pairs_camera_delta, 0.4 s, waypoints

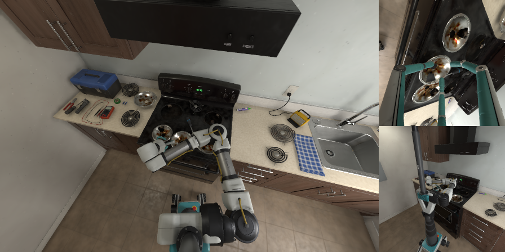R -153 117 903, 18 -3 98, 25 -97 -7, 50, tips 0 -32 200, 27 16 199, -27 15 199. Base. Head -1 56. Camera 957, 0 -56 -83

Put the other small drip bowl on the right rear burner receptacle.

position x=+37 y=+14 z=-3 rotation rx=+0.6 ry=+10.3 rz=+13.3 grip=+1 index index_x=+0 index_y=+0 index_z=+0 middle middle_x=+0 middle_y=+0 middle_z=+0 | base forward=+0 left=+0 turn_left=+0.0 | head pan=-0.1 tilt=+0.0
